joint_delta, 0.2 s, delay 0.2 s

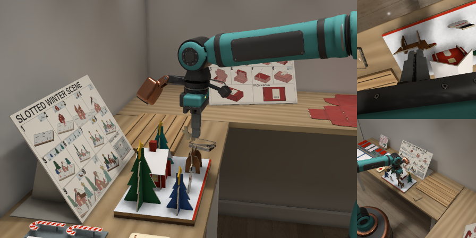R joints 3 -14 115 0 79 -11, 508 -22 144, 0 -1 -100, -15 99 -1, 3. Base. Camera 104 933 548, 41 -85 -33, -90 -43 0

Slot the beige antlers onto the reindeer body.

R484490511503503459497 B500500500
